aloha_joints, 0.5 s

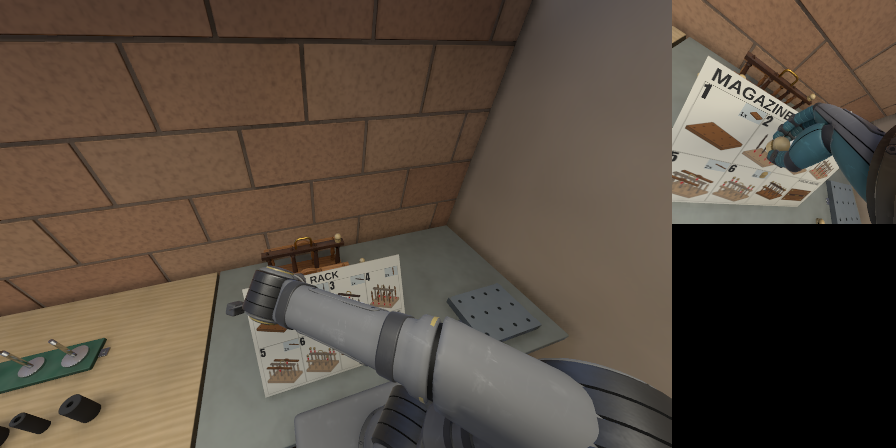R joints -38 -24 6 130 -35 63 80, 325 140 266, -1 1 -100, 92 -39 -1, 13, tips 13 25 104, 20 51 105, 6 52 105. Torso joints 574. Base. Camera 22 135 719, 76 -22 -61, -28 -96 0
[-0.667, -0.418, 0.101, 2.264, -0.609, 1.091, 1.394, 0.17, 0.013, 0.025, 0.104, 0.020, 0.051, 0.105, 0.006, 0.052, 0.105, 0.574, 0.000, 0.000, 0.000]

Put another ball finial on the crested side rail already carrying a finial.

[-0.574, -0.287, -0.234, 2.030, -0.562, 0.922, 0.888, 0.00, 0.014, 0.033, 0.102, 0.019, 0.047, 0.104, 0.005, 0.047, 0.103, 0.574, 0.000, 0.000, 0.000]
